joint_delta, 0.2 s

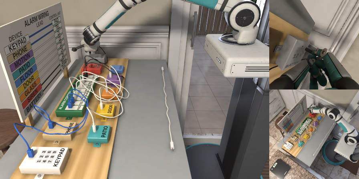R joints 10 64 67 -80 48 154, 791 -317 955, 29 -80 -53, -41 -61 68, 16, tips 0 32 87, 5 -4 143, -6 -9 126, -5 3 143, 18 4 103. Torso joints 734. Base. Camera 459 944 1377, 4 -87 -49, -100 -4 -1

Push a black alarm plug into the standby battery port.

R506499501505486502505t500496513i489507492m493492486r510491491l502502490
